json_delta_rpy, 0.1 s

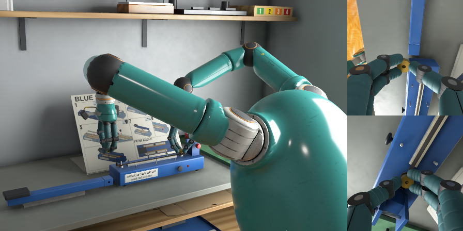R 471 -100 85, 1 -1 -100, 98 20 0, 8, tips 0 -13 145, 12 11 146, -12 13 146. L 521 223 157, -1 -1 -100, 95 -32 0, 8, tips 0 14 145, 12 -11 146, -12 -12 146. Base. Camera -426 1056 578, 61 -75 -24, -77 -64 2

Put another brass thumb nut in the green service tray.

{"right": {"position": {"x": -0.1, "y": 0.0, "z": 1.3}, "rotation": {"roll": 0.0, "pitch": 0.0, "yaw": 1.5}, "grip": 0.00}, "left": {"grip": 0.00}}
